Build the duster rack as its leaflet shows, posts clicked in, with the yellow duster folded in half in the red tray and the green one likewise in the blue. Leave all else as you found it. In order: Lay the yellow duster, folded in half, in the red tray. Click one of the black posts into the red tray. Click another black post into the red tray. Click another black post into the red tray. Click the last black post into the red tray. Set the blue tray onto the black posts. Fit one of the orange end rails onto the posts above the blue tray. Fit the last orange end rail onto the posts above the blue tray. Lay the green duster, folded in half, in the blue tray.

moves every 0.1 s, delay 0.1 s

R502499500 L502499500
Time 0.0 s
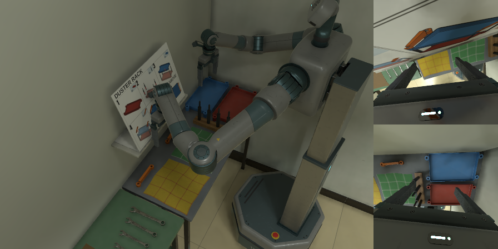C546 R519810636500600500561500579128e591774668 L466800518500600500561500579128e506747444

B499503499
B495509497
B490519494
B485529490
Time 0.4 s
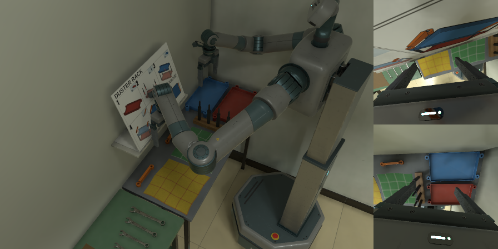C546 R519810634500600500562500578128e591774664 L466800516500600500562500578128e505746441

B481539487
B478546485
B475553483
B472557481
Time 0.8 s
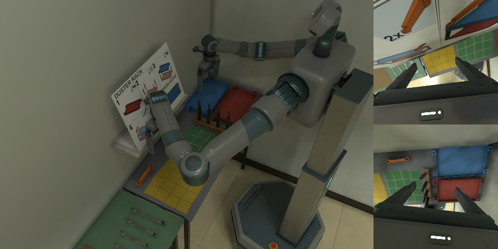C546 R518810618500600500565500576128e591774646 L460800502500600500565500576128e496746426

B471560480
B470562480
B470562480
B470561480
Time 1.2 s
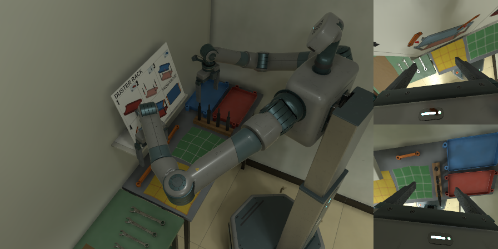C546 R516810596500600500570500572128e591774621 L451800485500600500570500572128e482746407

B472558481
B474553483
B478546485
L502498502 B481539487
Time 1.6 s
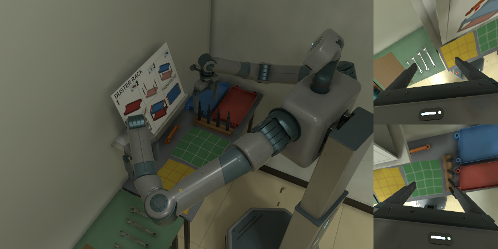C546 R513810578500600500573500568128e590774598 L442800470500600500573500568128e470747391

B485531489
B489521493
B494511496
hold
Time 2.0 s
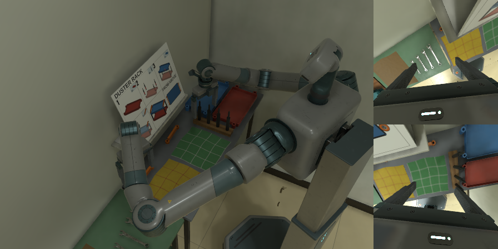C546 R512810570500600500575500566128e589774589 L438800463500600500575500566128e464747384

hold
hold
hold
hold
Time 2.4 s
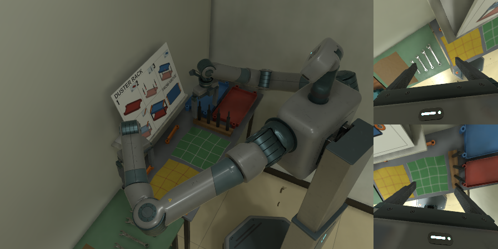C546 R512810571500600500575500566128e589774589 L439800465500600500575500566128e464747384

R501499498 L501500498
R502504500e499504500 L502504500e499508503
R502512501e499512500 L502511501e499516503
R502523501e499522499 L502521501e499525503
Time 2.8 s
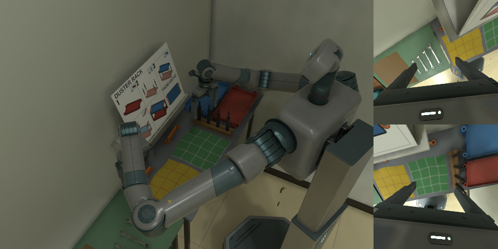C546 R512811570500600500575500566128e589775589 L439802464500600500575500566128e464748384

R502530500e499528499 L502529500e500530502
R501533500e500531498 L501533500e500533502
R501531500e500530499 L501532499e500532502
R502529500e499528499 L502529500e500531502
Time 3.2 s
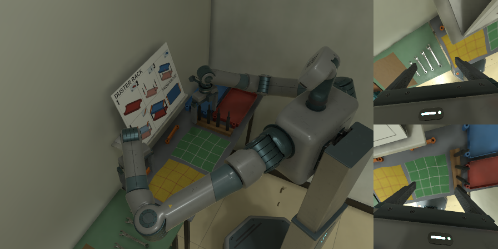C546 R512821570500600500575500566128e589784588 L439812464500600500575500566128e464757384

R502523500e498525500 L502523500e499529503
R502515500e497519500 L502515500e498523503
Le498514504
hold
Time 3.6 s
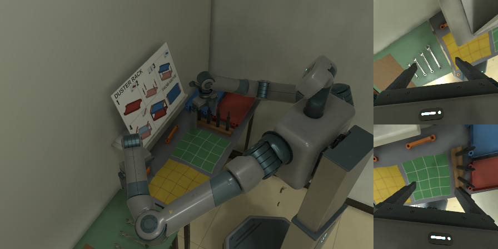C546 R512827571500600500575500566128e589791589 L439818464500600500575500566128e464764384

hold
hold
R499503494500504500460e497497500 L504503501501504500460
R496507488500508500460e495494500 L507508502502508500460
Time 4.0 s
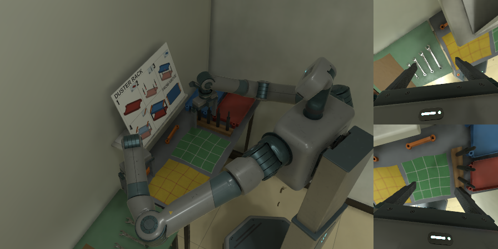C546 R512828570500600500575500566123e589791589 L439818464500600500575500566113e464764384

R492511479500515500460e491490500 L512514504503515501460
R489514473500519500463e488489498 L515519505504519501467
R487517468500523500500e485488496 L518522506505523501500
R486518466500524501500e483488494 L519524507506524501500
